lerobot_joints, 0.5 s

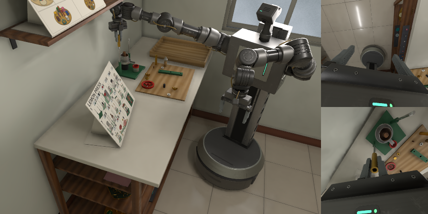R joints -57 131 -28 15 -19 96 34, 440 -814 272, 0 0 -100, -95 31 0, 18. L joints 126 0 -128 66 -71 48 152, 607 102 234, 0 0 -100, 0 -100 0, 110. Torso joints 626. Base. Camera 1576 373 1001, -64 -46 -62, -61 79 5
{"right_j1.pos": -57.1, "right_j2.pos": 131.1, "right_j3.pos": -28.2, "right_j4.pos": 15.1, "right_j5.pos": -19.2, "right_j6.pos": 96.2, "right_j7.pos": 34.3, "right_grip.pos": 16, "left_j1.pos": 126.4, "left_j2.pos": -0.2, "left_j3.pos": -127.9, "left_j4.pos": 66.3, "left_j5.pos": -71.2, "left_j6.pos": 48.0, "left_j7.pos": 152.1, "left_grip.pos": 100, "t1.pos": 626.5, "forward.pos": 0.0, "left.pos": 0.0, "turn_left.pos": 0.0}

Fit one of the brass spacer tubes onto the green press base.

{"right_j1.pos": -53.4, "right_j2.pos": 132.1, "right_j3.pos": -28.5, "right_j4.pos": 24.5, "right_j5.pos": -20.1, "right_j6.pos": 88.9, "right_j7.pos": 33.9, "right_grip.pos": 0, "left_j1.pos": 126.5, "left_j2.pos": -0.3, "left_j3.pos": -127.9, "left_j4.pos": 66.3, "left_j5.pos": -71.2, "left_j6.pos": 48.0, "left_j7.pos": 152.1, "left_grip.pos": 100, "t1.pos": 626.6, "forward.pos": -0.1, "left.pos": 0.1, "turn_left.pos": 0.0}
